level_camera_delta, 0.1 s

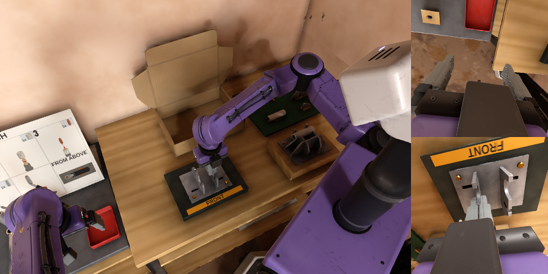R -13 779 470, 0 100 0, -90 0 -43, 5. L -350 695 237, -1 99 14, 92 -5 38, 94. Base. Camera 860, -3 79 61, 100 4 0

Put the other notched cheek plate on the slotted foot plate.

R500502500500500500513 L500500500 B500500500
